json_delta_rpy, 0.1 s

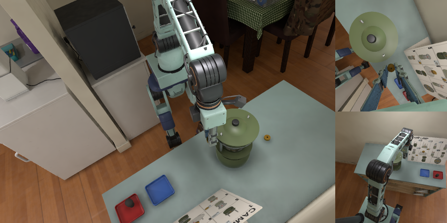R 560 -50 1109, 0 -2 -100, 99 -11 1, 23. Base. Camera 878 -192 1706, -63 7 -77, 34 92 -20

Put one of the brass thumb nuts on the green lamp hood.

{"arm": {"position": {"x": -1.3, "y": 7.8, "z": 5.7}, "rotation": {"roll": 0.0, "pitch": 0.1, "yaw": 10.2}, "grip": 0.13}}
